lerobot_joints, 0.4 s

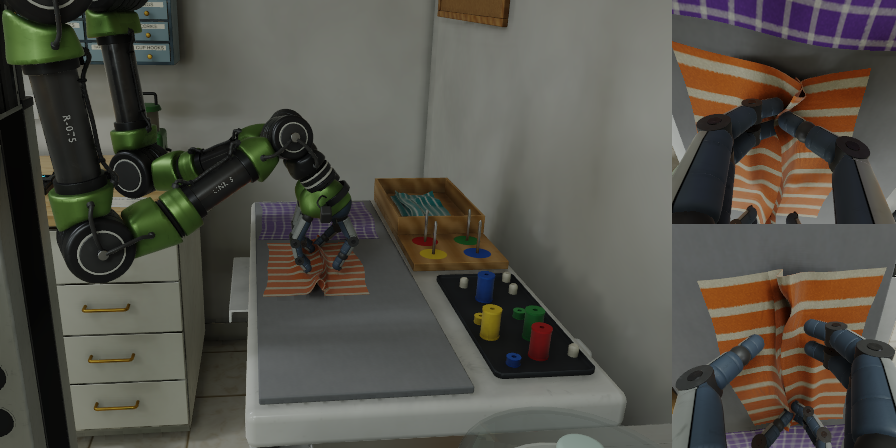R joints -22 -1 120 -14 -84 -161, 465 -89 52, -4 0 -100, -100 0 4, 38, tips 0 -28 146, 12 27 147, -12 27 147. L joints -27 0 115 -17 -80 -155, 467 56 29, -3 0 -100, 100 0 -3, 0, tips 0 4 140, 12 -9 145, -12 -10 145. Torso joints 629. Base. Camera 353 -1169 513, 12 93 -34, 99 -12 2
{"right_j1.pos": -22.4, "right_j2.pos": -1.2, "right_j3.pos": 120.3, "right_j4.pos": -13.7, "right_j5.pos": -83.5, "right_j6.pos": -160.7, "right_grip.pos": 30, "right_thumb_x.pos": 0.0, "right_thumb_y.pos": -27.9, "right_thumb_z.pos": 145.5, "right_index_x.pos": 11.5, "right_index_y.pos": 26.9, "right_index_z.pos": 146.6, "right_middle_x.pos": -11.5, "right_middle_y.pos": 27.0, "right_middle_z.pos": 146.7, "left_j1.pos": -27.1, "left_j2.pos": -0.5, "left_j3.pos": 115.2, "left_j4.pos": -16.6, "left_j5.pos": -80.0, "left_j6.pos": -155.2, "left_grip.pos": 0, "left_thumb_x.pos": 0.0, "left_thumb_y.pos": 3.6, "left_thumb_z.pos": 139.8, "left_index_x.pos": 11.5, "left_index_y.pos": -9.3, "left_index_z.pos": 145.0, "left_middle_x.pos": -11.5, "left_middle_y.pos": -9.9, "left_middle_z.pos": 144.6, "t1.pos": 628.6, "forward.pos": 0.0, "left.pos": 0.0, "turn_left.pos": 0.0}

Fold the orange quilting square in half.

{"right_j1.pos": -24.5, "right_j2.pos": -1.0, "right_j3.pos": 117.3, "right_j4.pos": -15.0, "right_j5.pos": -81.3, "right_j6.pos": -158.1, "right_grip.pos": 30, "right_thumb_x.pos": 0.0, "right_thumb_y.pos": -28.2, "right_thumb_z.pos": 145.6, "right_index_x.pos": 11.5, "right_index_y.pos": 26.6, "right_index_z.pos": 146.5, "right_middle_x.pos": -11.5, "right_middle_y.pos": 27.2, "right_middle_z.pos": 146.6, "left_j1.pos": -27.0, "left_j2.pos": -0.6, "left_j3.pos": 115.0, "left_j4.pos": -16.5, "left_j5.pos": -79.6, "left_j6.pos": -155.1, "left_grip.pos": 0, "left_thumb_x.pos": 0.0, "left_thumb_y.pos": -16.7, "left_thumb_z.pos": 127.1, "left_index_x.pos": 11.5, "left_index_y.pos": 12.7, "left_index_z.pos": 133.5, "left_middle_x.pos": -11.5, "left_middle_y.pos": 12.0, "left_middle_z.pos": 133.5, "t1.pos": 628.4, "forward.pos": 0.0, "left.pos": 0.1, "turn_left.pos": 0.0}
